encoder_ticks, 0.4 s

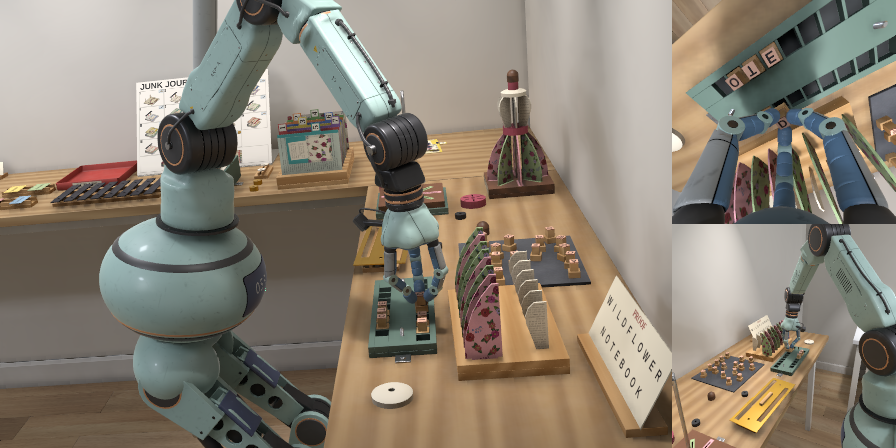R joints 38 31 98 15 43 -83, 402 -305 64, 6 5 -100, 83 56 8, 11, tips 0 -14 147, 11 6 147, -12 8 147. Torso joints 228. Base. Camera 525 -1549 604, -18 93 -31, 98 16 -11
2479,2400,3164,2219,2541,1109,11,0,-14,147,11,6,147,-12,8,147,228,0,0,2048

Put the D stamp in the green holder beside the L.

2475,2403,3164,2213,2538,1123,0,0,-7,144,10,6,146,-5,-1,142,228,0,0,2048
